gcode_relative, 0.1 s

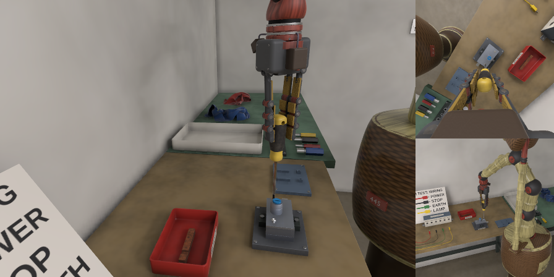R 489 -13 226, -1 -1 -100, 98 20 -1, 31. Camera 753 448 412, -22 -91 -36, -97 25 -4

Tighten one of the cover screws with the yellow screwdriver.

G91 G1 X0.2 Y0.7 Z0.0 A-0.1 B0.0 C-11.5 S0.9
